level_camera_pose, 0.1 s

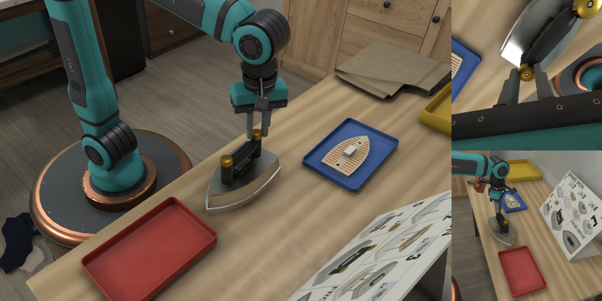R 64 550 663, 0 100 0, -98 0 -20, 24. Camera 668, -1 68 74, 100 1 0
R516637416500600500402500480024

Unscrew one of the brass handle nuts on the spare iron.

R516637416500600500429500430012
